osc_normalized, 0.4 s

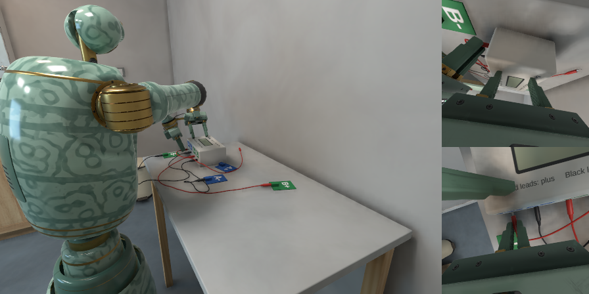R 485 129 36, 32 -13 -94, -40 -92 -1, 9. L 568 90 92, -27 -62 -74, 91 -41 0, 57. Base. Camera -132 -778 400, 66 68 -32, 71 -70 -3

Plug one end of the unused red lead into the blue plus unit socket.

[0.062, -0.023, 0.002, -0.007, -0.029, -0.006, 1.00, -0.014, 0.005, 0.000, 0.000, 0.000, 0.000, -0.04, 0.000, 0.000, 0.000]
